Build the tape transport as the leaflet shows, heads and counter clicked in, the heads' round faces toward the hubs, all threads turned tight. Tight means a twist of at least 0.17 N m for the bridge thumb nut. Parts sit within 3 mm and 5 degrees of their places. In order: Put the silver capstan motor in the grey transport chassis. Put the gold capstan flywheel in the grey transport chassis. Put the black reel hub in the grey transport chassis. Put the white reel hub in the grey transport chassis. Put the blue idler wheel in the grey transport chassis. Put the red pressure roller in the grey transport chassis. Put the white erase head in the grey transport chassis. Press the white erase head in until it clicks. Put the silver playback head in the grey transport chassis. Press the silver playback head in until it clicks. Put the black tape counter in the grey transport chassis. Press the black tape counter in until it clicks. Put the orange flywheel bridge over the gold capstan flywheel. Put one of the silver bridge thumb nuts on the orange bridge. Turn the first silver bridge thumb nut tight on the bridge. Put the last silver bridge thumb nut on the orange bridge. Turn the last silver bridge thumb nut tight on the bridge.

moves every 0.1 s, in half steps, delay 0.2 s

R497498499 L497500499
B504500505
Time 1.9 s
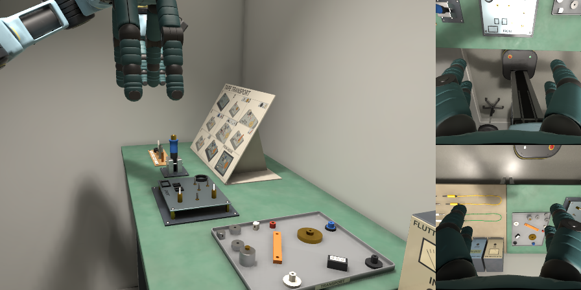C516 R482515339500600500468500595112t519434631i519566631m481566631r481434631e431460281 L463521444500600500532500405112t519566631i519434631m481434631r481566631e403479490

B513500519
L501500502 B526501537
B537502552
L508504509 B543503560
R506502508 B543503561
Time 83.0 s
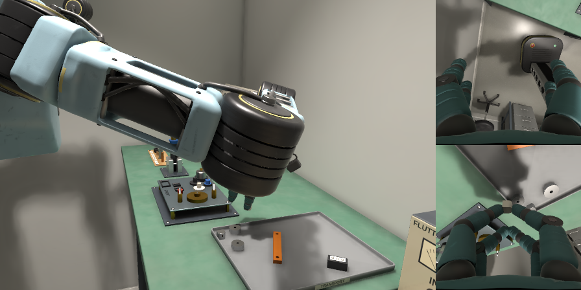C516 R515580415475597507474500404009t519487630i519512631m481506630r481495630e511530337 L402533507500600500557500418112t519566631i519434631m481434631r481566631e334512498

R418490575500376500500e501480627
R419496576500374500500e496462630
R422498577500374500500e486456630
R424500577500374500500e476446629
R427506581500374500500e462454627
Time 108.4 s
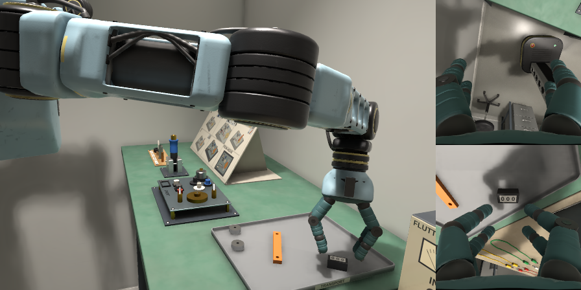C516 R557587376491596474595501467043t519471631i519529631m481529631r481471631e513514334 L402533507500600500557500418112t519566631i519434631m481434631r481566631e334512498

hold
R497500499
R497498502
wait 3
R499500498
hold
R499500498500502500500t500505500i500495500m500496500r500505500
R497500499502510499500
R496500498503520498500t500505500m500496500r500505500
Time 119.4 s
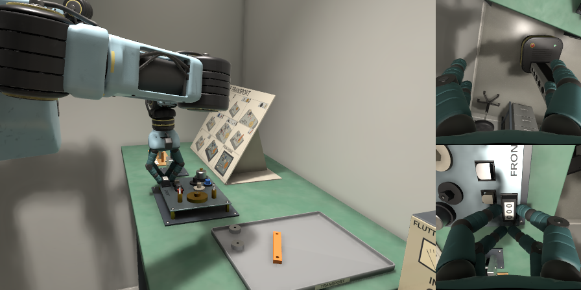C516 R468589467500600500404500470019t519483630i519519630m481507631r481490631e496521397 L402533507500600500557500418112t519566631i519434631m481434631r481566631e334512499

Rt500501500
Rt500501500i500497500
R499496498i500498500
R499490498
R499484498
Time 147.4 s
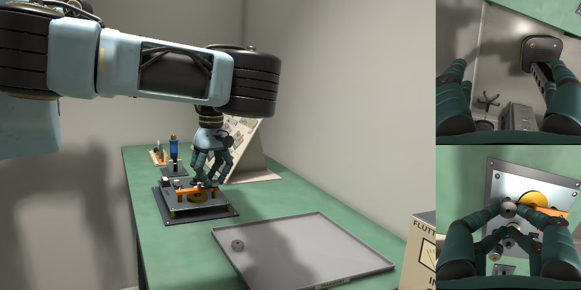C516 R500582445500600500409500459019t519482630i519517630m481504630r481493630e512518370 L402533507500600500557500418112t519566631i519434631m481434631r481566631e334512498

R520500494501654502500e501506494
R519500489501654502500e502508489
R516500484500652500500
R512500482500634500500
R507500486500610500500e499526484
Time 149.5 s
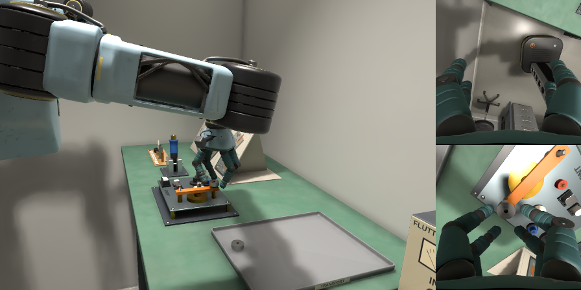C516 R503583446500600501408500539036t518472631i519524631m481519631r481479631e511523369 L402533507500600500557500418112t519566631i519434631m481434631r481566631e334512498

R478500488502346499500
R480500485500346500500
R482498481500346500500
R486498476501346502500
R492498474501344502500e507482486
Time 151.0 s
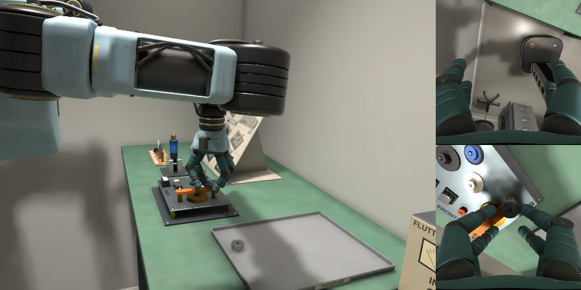C516 R500582437499600497595500470031t518476631i519523631m481523631r481477631e514516364 L402533507500600500557500418112t519566631i519434631m481434631r481566631e334512498

R520500508499346498500
R518500512499346498500
R513498515499350498500
R510498515499366498500
R506498513499390498500
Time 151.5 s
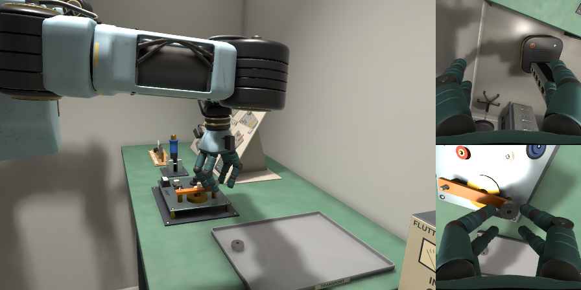C516 R504582438503600497571500570031t518476631i519523631m481523631r481477631e514515365 L402533507500600500557500418112t519566631i519434631m481434631r481566631e334512498

R503498508500428500500
R499498503500462500500
hold
R499500498
hold
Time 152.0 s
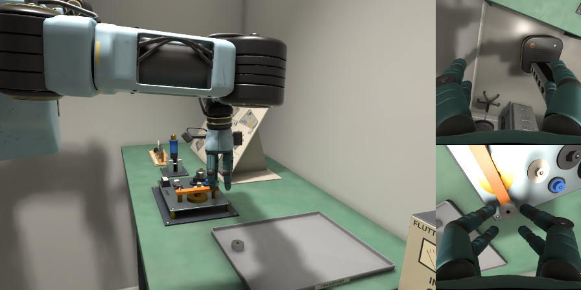C516 R506582441505600499510500600031t518476631i519523631m481523631r481477631e513514366 L402533507500600500557500418112t519566631i519434631m481434631r481566631e334512498

hold
Rt500510500i500491500m500495500r500505500
R501498497
Rt500504500i500496500
R502498499t500498500i500501500m500495500r500505500
Rm500495500r500505500
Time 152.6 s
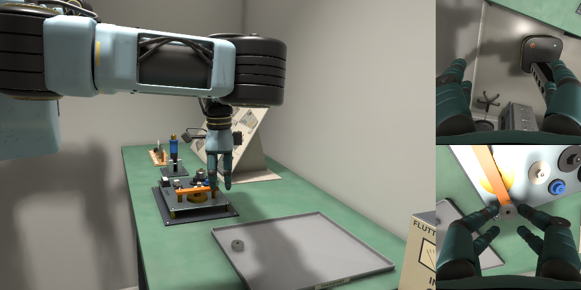C516 R506582441505600499508500600021t518482631i519519631m481520631r481480631e513514366 L402533507500600500557500418112t519566631i519434631m481434631r481566631e334512498

Rt500504499i500495499m500496499r500503499
Rt500511497i500486496m500490496r500510496
Rt500516494i500478491m500483491r500517491
R499500496502508499500t500516494i500477490m500483492r500518492
R498500494500524500500t500516494i500477490m500488494
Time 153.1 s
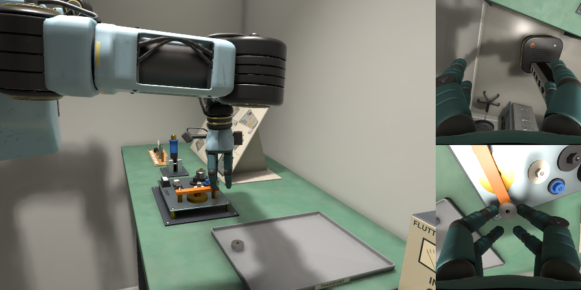C516 R506582441505600499508500600020t518481631i519518631m481513630r481486630e513514366 L402533507500600500557500418112t519566631i519434631m481434631r481566631e334512498

R498498489500550500500r500510496
R496498486500582500500e501498497
R492498481500610500500e501500494
R487498480500634500500e501502494
R482500481500648500500e501504494
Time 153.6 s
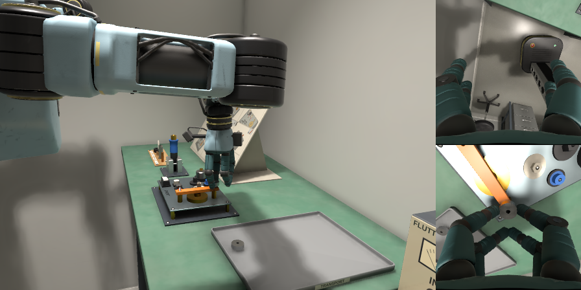C516 R506582440505600498530500595019t518483631i519517631m481506627r481495627e513514366 L402533507500600500557500418112t519566631i519434631m481434631r481566631e334512498

R480500485500656500500
R478498488500658500500
R474498493500658500500
R474500498501658502500
R475500502501658502500
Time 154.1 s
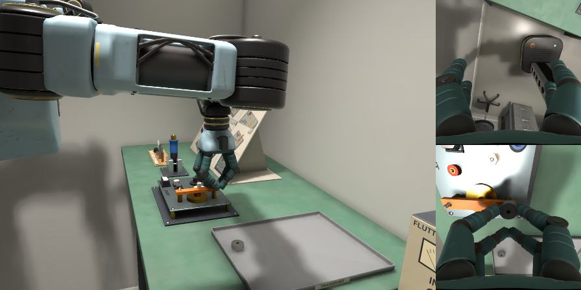C516 R503582437501600495597500526018t518483630i519518631m481506627r481495627e514515365 L402533507500600500557500418112t519566631i519434631m481434631r481566631e334512498

R477500508501660502500
R480498513498660501500
R483498518498660501500
R487500521500658500500
R493500522500658500500
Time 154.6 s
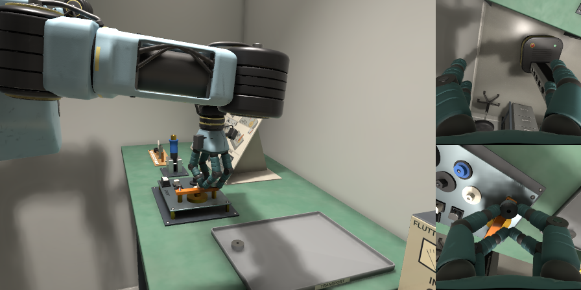C516 R498582438496600497566501425018t518483630i519518631m481506627r481495627e513517365 L402533507500600500557500418112t519566631i519434631m481434631r481566631e334512498

R497500521501658502500e497506509
R505500521501660502500
R508500519500660500500i500476489
R513500515500660500500
R516500513500658500500
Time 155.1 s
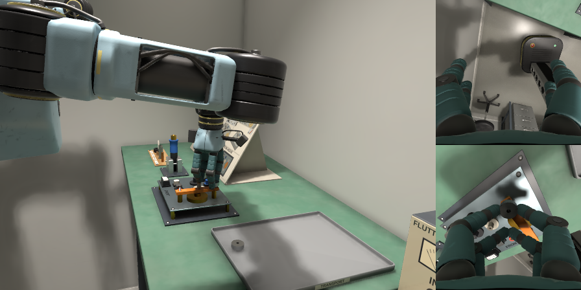C516 R498582443495600502462500407018t518483630i519518631m481506627r481495627e513519367 L402533507500600500557500418112t519566631i519434631m481434631r481566631e334512498

R518498509502658499500
R519500504500660500500
R521500498500660500500
R520500494500660500500
R519498489502660499500
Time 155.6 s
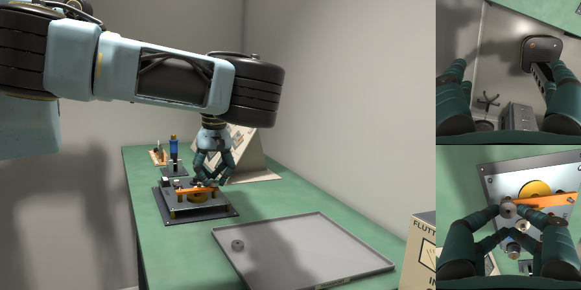C516 R501582446500600505400500492018t518483631i519517631m481506627r481495627e512521367 L402533507500600500557500418112t519566631i519434631m481434631r481566631e334512498

R518498483502660499500e501504494
R512498485502640499500e493536493
R503496491502608499500e464610500
R502498492502580499500e429664509
R503500491501562502500e410666517
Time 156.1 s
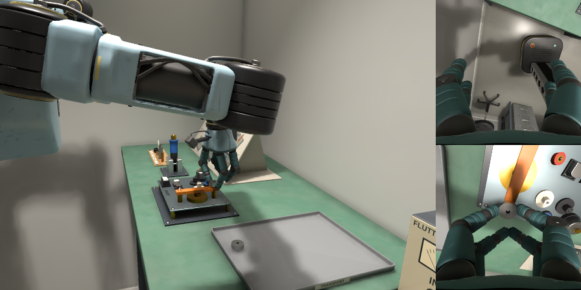C516 R505582444505600503447500585018t518482631i519517631m481506627r481495627e512523366 L402533507500600500557500418112t519566631i519434631m481434631r481566631e334512498

R504502488498542501500i500481491e426614516
R502502492498524501500e455560511
hold
hold
hold
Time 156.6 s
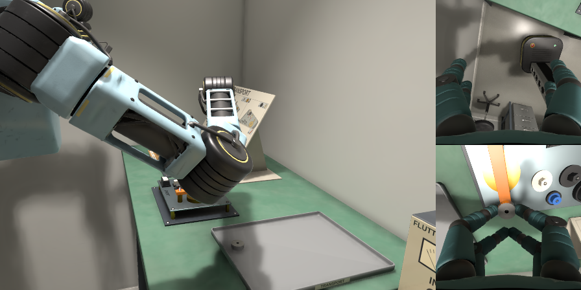C516 R506582442505600501485500599018t518481631i519516631m481506627r481495627e500549368 L402533507500600500557500418112t519566631i519434631m481434631r481566631e334512498

Rr500509495
R500500500500488500500t500508498i500490497m500495498r500504498
R499500503500470500500t500499500i500500499m500501500r500499500
R497500507500438500500t500497500i500502500m500502500r500498500
R493500512500408500500t500496500i500504500m500504500r500496500
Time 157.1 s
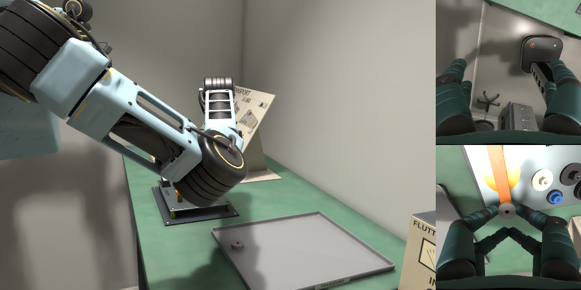C516 R506583442505600501485500599019t518481631i519516631m481506627r481494627e499550368 L402533507500600500557500418112t519566631i519434631m481434631r481566631e334512498

R490498514502382499500t500495500i500505500m500509502r500490502e525466498
R486498512502366499500i500505500m500512503r500488503e529458497
R482498509500358500500t500499500m500511503r500488503e528458498
R480498506500354500500t500501500m500508502
R478498503500354500500m500505501r500495501
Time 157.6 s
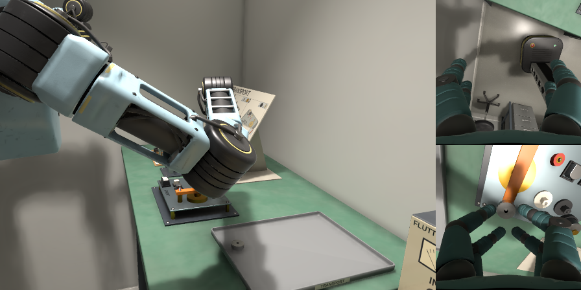C516 R504583445504600503430500571030t518475631i519522631m481514628r481486629e502545368 L402533507500600500557500418112t519566631i519434631m481434631r481566631e334512498

R478498500500354500500m500503501r500497501
R477498494500352500500m500502501
R479498490500352500500
R481498486500352500500r500499500
R483500482498354501500
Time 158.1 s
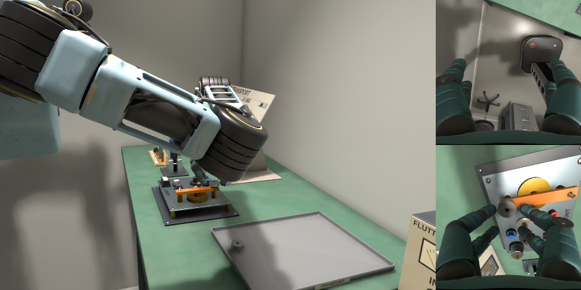C516 R500583446500600505403501477031t518476631i519523631m481523631r481478631e506538368 L402533507500600500557500418112t519566631i519434631m481434631r481566631e334512498

R485498478498354501500
R489498476498352501500
R495498475500352500500
R499500474500352500500
R505498475500354500500
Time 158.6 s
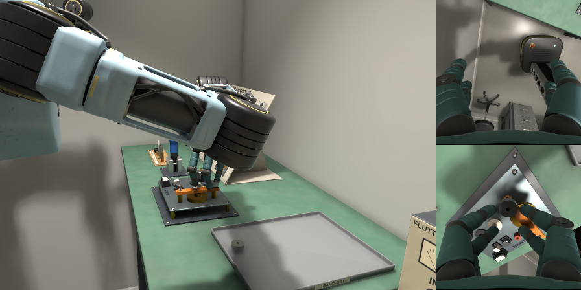C516 R497582443496600501469500405031t518476631i519523631m481523631r481477631e509534366 L402533507500600500557500418112t519566631i519434631m481434631r481566631e334512498

R509498477498354501500
R514498478498354501500
R517498482498352501500
R520500487500352500500
R520498491500352500500
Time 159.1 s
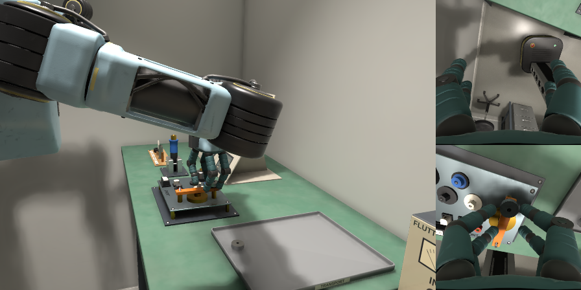C516 R498582438497600497566499425031t518476631i519523631m481523631r481477631e511529364 L402533507500600500557500418112t519566631i519434631m481434631r481566631e334512498

R523498494500352500500
R522498500498352501500
R521498503498352501500
R518500509500354500500
R517498510500354500500
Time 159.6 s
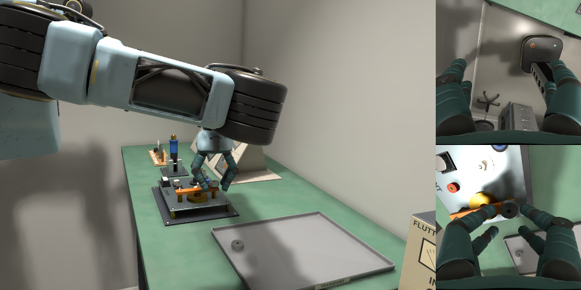C516 R502582437502600496598499518031t518476631i519523631m481523631r481477631e512525363 L402533507500600500557500418112t519566631i519434631m481434631r481566631e334512498

R514498514500356500500
R510498515500370500500
R506498513500392500500
R503500508500428500500
hold
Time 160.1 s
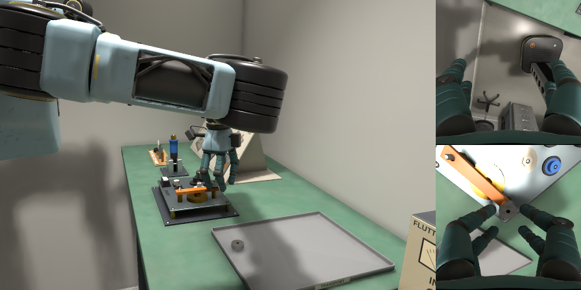C516 R506582440505600498538500593031t518476631i519523631m481523631r481477631e513522365 L402533507500600500557500418112t519566631i519434631m481434631r481566631e334512498

hold
R499498498
hold
hold
Rt500506500i500491500m500495500r500505500
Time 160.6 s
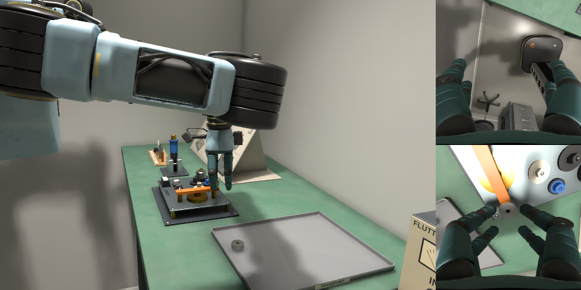C516 R506582441505600500507500600031t518476631i519523631m481523631r481477631e513521365 L402533507500600500557500418112t519566631i519434631m481434631r481566631e334512498

hold
Rt500506500i500496500m500495500
Rt500501500i500501500m500495500r500505500
Rm500495500r500505500
Rt500503499i500497499m500499499r500501500
Rt500508497i500489497m500492497r500507497
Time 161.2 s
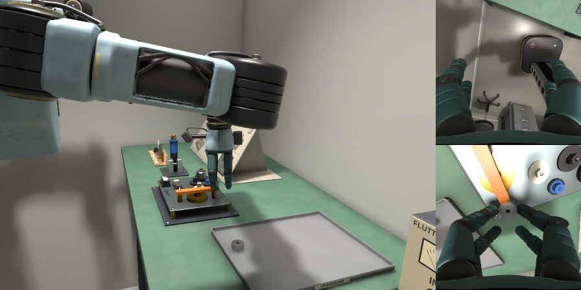C516 R506582441505600500507500600023t518480632i519519631m481518631r481482631e513521365 L402533507500600500557500418112t519566631i519434631m481434631r481566631e334512498

Rt500511496i500485495m500489495r500510495
R501500497502508499500r500510496
R501498494502524499500i500486495
R498498489500552500500t500510497m500497499
R496498486500582500500i500485495m500497499r500503499
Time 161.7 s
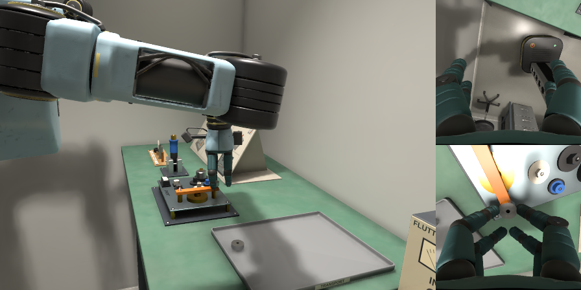C516 R506582441505600500508500600020t518482631i519518631m481507627r481492627e513521365 L402533507500600500557500418112t519566631i519434631m481434631r481566631e334512498

R492500481500610500500
R488500479500634500500t501508498i500490497m500501501r500499501e497520495
R482500481500648500500t501509497i500487495m500499500r500501500e496524493
R480498485500656500500t500511496i500484494m500496498r500503498
R476500490500658500500t500512496i500482493m500494497r500506497
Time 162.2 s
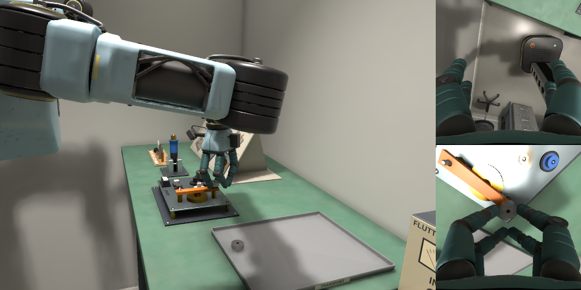C516 R505582439505600497561499579019t518482631i519518631m481507627r481493627e513523364 L402533507500600500557500418112t519566631i519434631m481434631r481566631e334512498

R475500495500658500500t500513495i500479491m500492496r500508496
R474500498500658500500t500514495i500477490m500491496r500509496
R476500504500660500500t500515494i500476489m500490495r500510495
R477500508502660499500
R480500513502660499500
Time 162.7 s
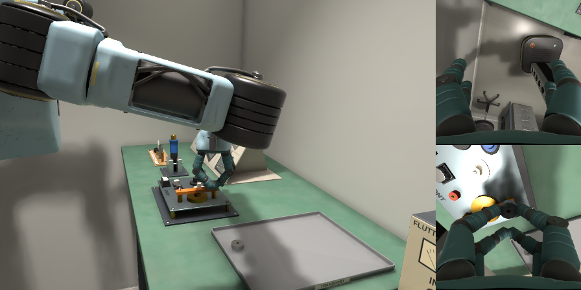C516 R501582437500600495598499482019t518483631i519518631m481506627r481494627e512527364 L402533507500600500557500418112t519566631i519434631m481434631r481566631e334512498

R485498517500658500500
R489498519501658502500
R493498522501658502500
R498500523502660499500
R505500521502660499500
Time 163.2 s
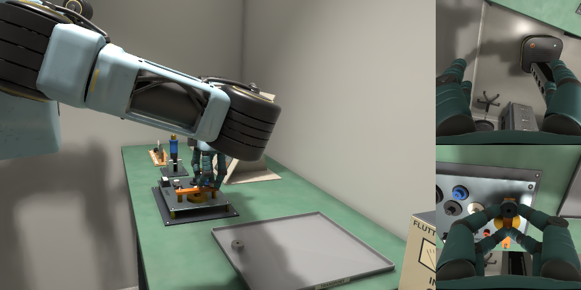C516 R497582440496600498528500404019t518483631i519518631m481505627r481494627e510531365 L402533507500600500557500418112t519566631i519434631m481434631r481566631e334512498

R509498520502660499500
R513498515503658501500e487528509
R516498513503658501500
R520500508501658502500
R521500503500660500500
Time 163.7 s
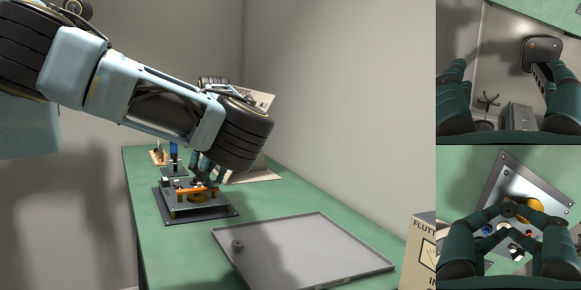C516 R499582445497600504426500433018t518483631i519518631m481505627r481494627e508536367 L402533507500600500557500418112t519566631i519434631m481434631r481566631e334512498

R521500498500660500500
R520498494502660499500
R519498489502660499500
R516498484502660499500
R512500482500648500500
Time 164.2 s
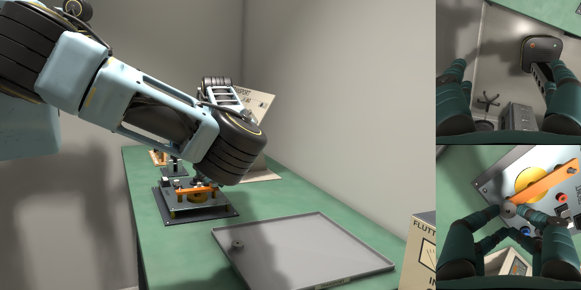C516 R503582445502600505407500536018t518482631i519517631m481505627r481494627e505541367 L402533507500600500557500418112t519566631i519434631m481434631r481566631e334513498

R509498484500626500500e475534505
R505498487500592500500e465544509
R502498492502556499500
hold
hold
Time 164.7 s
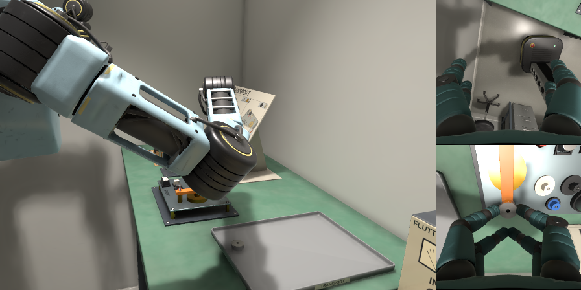C516 R506582442505600501476500597019t518482631i519517631m481505627r481494627e501547368 L402533507500600500557500418112t519566631i519434631m481434631r481566631e334512498

hold
hold
R498498501500486500500t500511496i500482493m500493496r500507496
R498498504500468500500t500504499i500494498m500498499r500502499
R498498508500436500500t500499500i500501500m500501500r500499500
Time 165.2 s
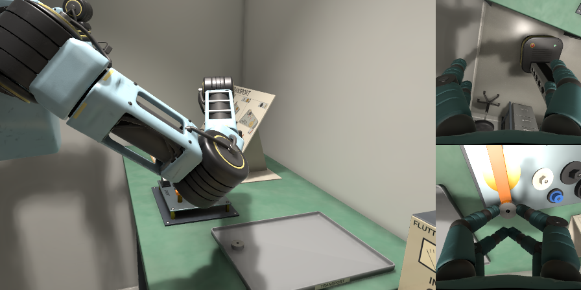C516 R506582442505600501488499599018t518482631i519517631m481505627r481494627e499550368 L402533507500600500557500418112t519566631i519434631m481434631r481566631e334512498

R495498513500406500500t500497500i500503500m500503500r500497500
R493498514500382500500t500496500i500505500m500505501r500495501
R487500513500366500500t500495500i500506500m500512502r500489502
R483500511500358500500i500504500m500513503r500488503
R480500506500354500500t500499500m500511503r500490503
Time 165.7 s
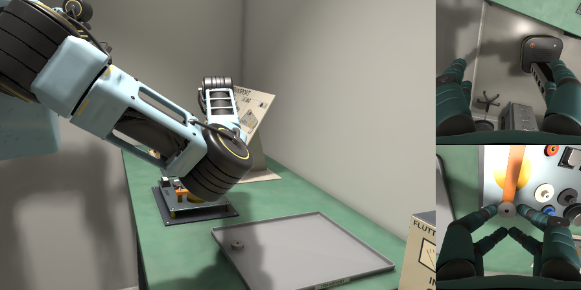C516 R505582444504600503445500583025t518478631i519520631m481508627r481491627e501547368 L402533507500600500557500418112t519566631i519434631m481434631r481566631e334512498

R478498503499352503500t500501500m500507502r500493502
R477498498499352503500m500504501
R478498496501354502500
R479498490500354500500
R481498486500354500500m500501500r500499500e509484496
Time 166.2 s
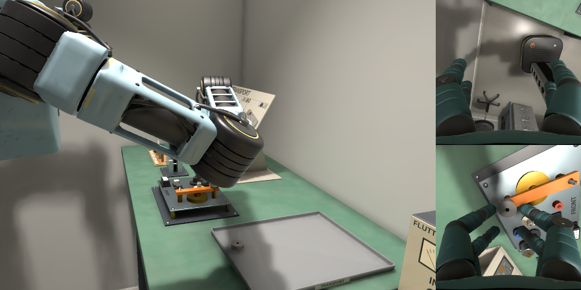C516 R501582446499600505400499497032t518476631i519524631m481522631r481478631e505541368 L402533507500600500557500418112t519566631i519434631m481434631r481566631e334512498

R482498481500352500500
R485498478499352503500
R490500475499352503500
R495498475500352500500
R499498477500352500500
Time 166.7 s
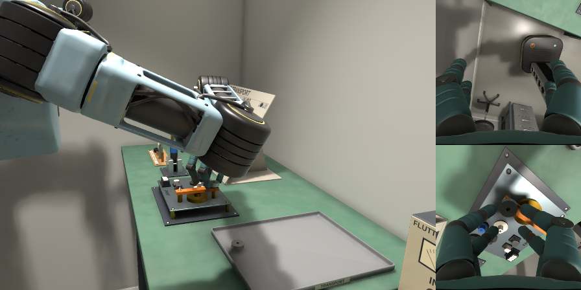C516 R497582444496600501451499413031t518476631i519524631m481523631r481477631e507537367 L402533507500600500557500418112t519566631i519434631m481434631r481566631e334512498

R503498476500354500500
R509500477499354503500
R513498479499354503500
R517498482499352503500
R519498485500352500500
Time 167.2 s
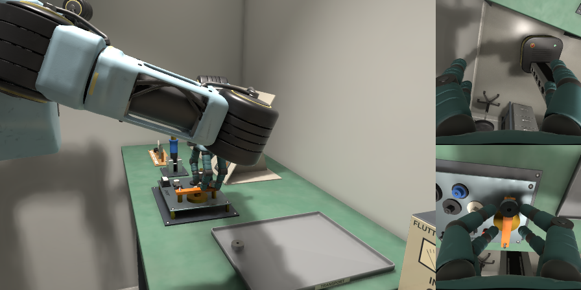C516 R497582439497600497549499413031t518476631i519524631m481523631r481477631e510532365 L402533507500600500557500418112t519566631i519434631m481434631r481566631e334512498

R519498489500352500500
R521498495500352500500
R523498499501352502500
R523500502501354502500
R520500508500354500500
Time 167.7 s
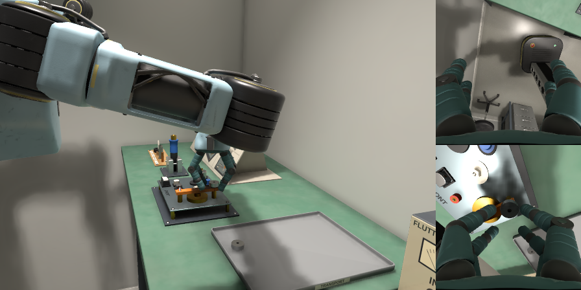C516 R501582437501600495600499498031t518476631i519524631m481523631r481477631e511527364 L402533507500600500557500418112t519566631i519434631m481434631r481566631e334512498

R517500510500354500500
R513498515500356500500
R510498515500370500500
R506498513500392500500
R503498508500428500500
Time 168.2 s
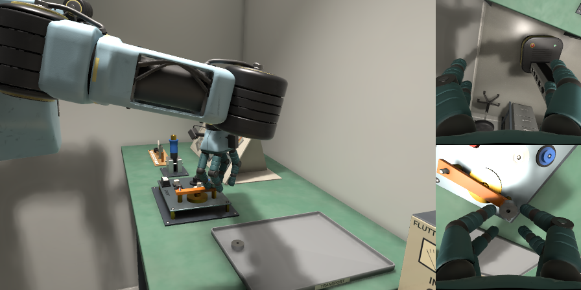C516 R505582439505600498554499584031t518476631i519524631m481523631r481477631e512523364 L402533507500600500557500418112t519566631i519434631m481434631r481566631e334512498

hold
hold
hold
hold
hold
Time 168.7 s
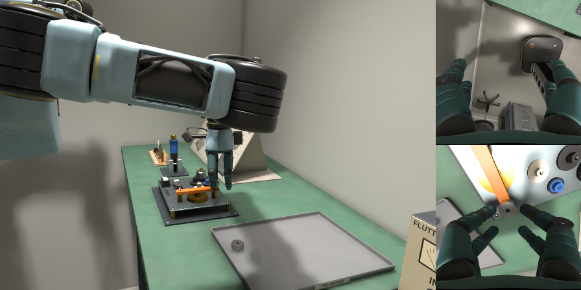C516 R506582441505600500508499600031t518476631i519524631m481523631r481477631e513522365 L402533507500600500557500418112t519566631i519434631m481434631r481566631e334512498

Rt500505500i500490500m500496500r500504500
R501500497
Rt500505500i500495500m500496500r500504500
Rt500501500i500501500m500496500r500504500
R499500496m500496500r500504500
Rm500496500r500504500
